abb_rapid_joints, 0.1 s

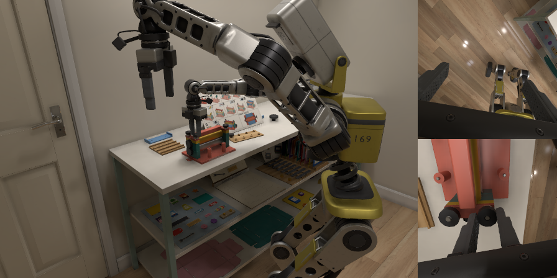R joints 87 34 -80 72 -95 97 153, 546 -217 138, 0 0 -100, -90 44 0, 27. L joints -34 147 51 57 129 -113 16, 458 317 442, 0 0 -100, 0 -100 0, 110. Torso joints 367. Base. Camera 157 985 622, 24 -89 -38, -97 -25 -5
T_ROB_R: MoveAbsJ [87.1,34.5,-79.7,72.2,-94.9,97.2,153.1], vmax, fine, tool0;
T_ROB_R: g_MoveTo 26.8;
T_ROB_L: MoveAbsJ [-33.6,146.6,51.4,57.3,128.9,-112.7,15.9], vmax, fine, tool0;
T_ROB_L: g_MoveTo 110.0;
Set_torso [366.6];
Set_base [0.0,0.0,0.0];

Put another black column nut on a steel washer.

T_ROB_R: MoveAbsJ [86.9,34.5,-79.8,72.2,-95.0,97.1,154.3], vmax, fine, tool0;
T_ROB_R: g_MoveTo 15.7;
T_ROB_L: MoveAbsJ [-33.7,146.7,51.4,57.2,128.9,-112.7,15.8], vmax, fine, tool0;
Set_base [0.1,0.0,0.0];
